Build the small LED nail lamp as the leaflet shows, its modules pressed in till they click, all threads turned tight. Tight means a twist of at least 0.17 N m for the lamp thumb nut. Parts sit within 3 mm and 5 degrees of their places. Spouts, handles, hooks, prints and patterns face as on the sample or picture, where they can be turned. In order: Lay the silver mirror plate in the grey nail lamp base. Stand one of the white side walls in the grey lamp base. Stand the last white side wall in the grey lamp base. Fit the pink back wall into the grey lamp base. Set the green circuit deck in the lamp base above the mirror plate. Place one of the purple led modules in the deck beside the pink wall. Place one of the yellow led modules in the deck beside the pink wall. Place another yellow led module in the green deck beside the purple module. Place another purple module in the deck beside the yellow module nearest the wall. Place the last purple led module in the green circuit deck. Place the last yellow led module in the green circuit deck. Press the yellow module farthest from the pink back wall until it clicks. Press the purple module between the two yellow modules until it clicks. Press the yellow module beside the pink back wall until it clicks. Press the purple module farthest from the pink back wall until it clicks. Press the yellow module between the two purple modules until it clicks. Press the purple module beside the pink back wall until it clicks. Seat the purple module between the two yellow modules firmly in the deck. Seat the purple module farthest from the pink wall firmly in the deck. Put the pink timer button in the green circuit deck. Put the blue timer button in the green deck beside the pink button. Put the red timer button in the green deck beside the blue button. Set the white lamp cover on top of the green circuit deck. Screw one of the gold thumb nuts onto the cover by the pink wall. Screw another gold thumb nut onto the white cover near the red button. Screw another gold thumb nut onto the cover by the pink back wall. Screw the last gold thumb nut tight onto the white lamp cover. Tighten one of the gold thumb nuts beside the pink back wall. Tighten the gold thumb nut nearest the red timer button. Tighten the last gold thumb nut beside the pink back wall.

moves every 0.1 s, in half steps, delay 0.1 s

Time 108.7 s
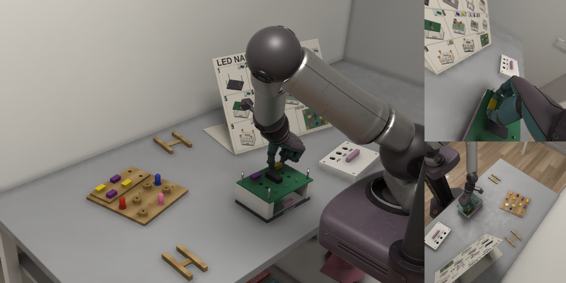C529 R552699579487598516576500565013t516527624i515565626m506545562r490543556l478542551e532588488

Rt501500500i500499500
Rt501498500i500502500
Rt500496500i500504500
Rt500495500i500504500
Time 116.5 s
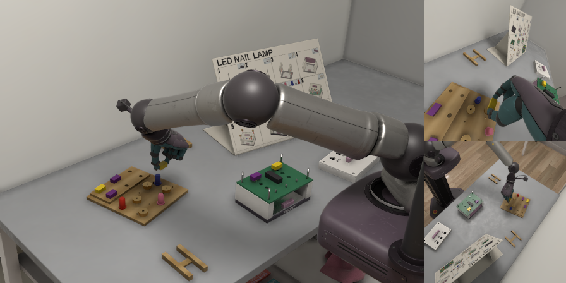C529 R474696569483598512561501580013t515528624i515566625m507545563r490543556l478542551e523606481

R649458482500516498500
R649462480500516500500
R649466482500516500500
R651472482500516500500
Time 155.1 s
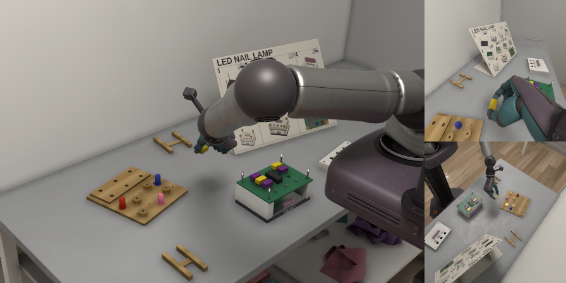C529 R504683568457581539567500574013t515527624i515565625m506545563r490543556l478541551e526591456

R642516506500510500500
R642518506500510498500
R642520506500510498500
R640522506500510498500
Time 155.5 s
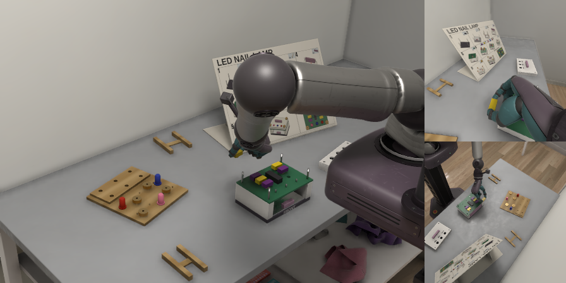C529 R527685569459581542571500570013t515527624i515565625m506545563r490543556l478541551e526590459

R636524507500510500500e477522548
R624524506500510500500e479534549
R607526503500508500500e479536547
R580526502500506500500
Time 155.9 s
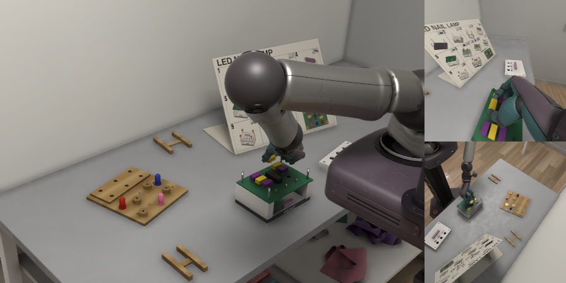C529 R548689570461581544575500566013t515527624i515565625m506545563r490543556l478541551e522592466

R555524501
R533516502
R518508500
hold
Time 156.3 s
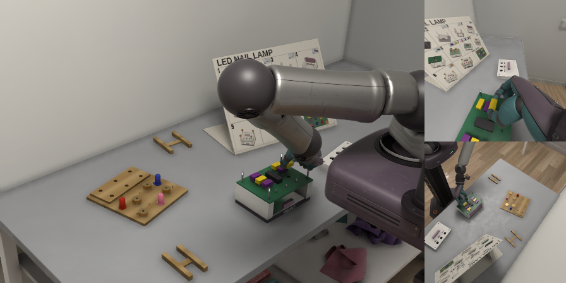C529 R559693571463581545577500564013t515527624i515565625m506545563r490543556l478541551e520598472

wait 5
R502500502
hold
hold
R502500500
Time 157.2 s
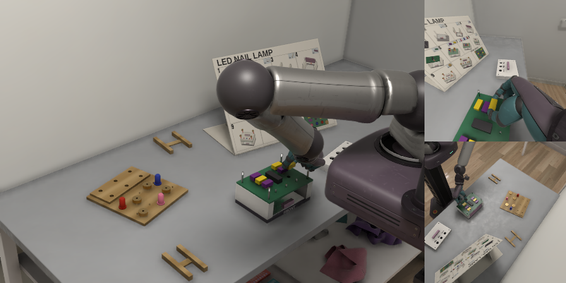C529 R560694571463581545577500564013t515527624i515565625m506545563r490543556l478541551e520598473

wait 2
R502510500500502502500
R502522500
R502526500
R502526500
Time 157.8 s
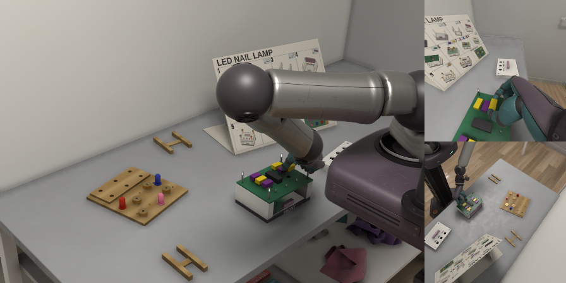C529 R560696571463581545577500564013t515527624i515565625m506545563r490543556l478541551e519600473

R504520499
R504518499
hold
R502506500
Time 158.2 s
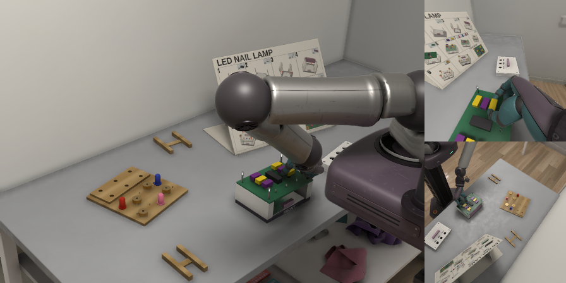C529 R560699571463581545577500564013t515527624i515565625m506545563r490543556l478541551e519604473

hold
hold
hold
Rt501508498i501491497
Rt500503499i500497499
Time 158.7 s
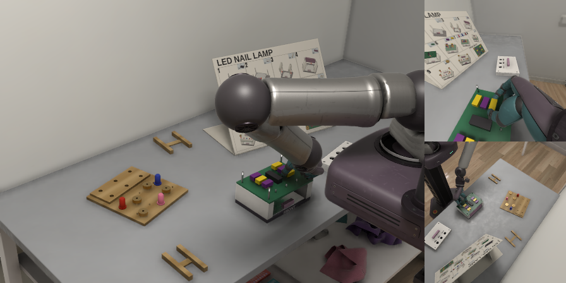C529 R560700570463581545577500564013t515527624i515565625m506545563r490543556l478541551e519605473

Rt500499500i500501500
Rt500497500i500503500
Rt500496500i500504500
hold
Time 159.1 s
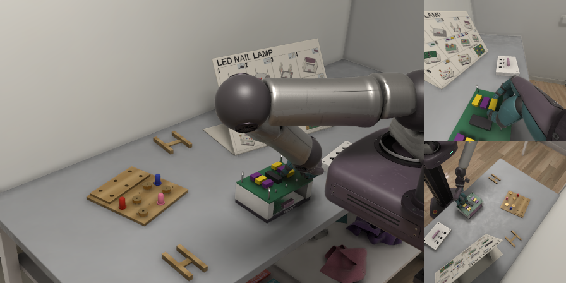C529 R560700570463581545577500564015t515525624i515567625m506545563r490543556l478541551e519605473

Rt500499500i500503500m500499503r500499502l500499501
Rm500500506r500496504l501497503
Rm500500506r500499505l501498505
Rm500500506r500499503
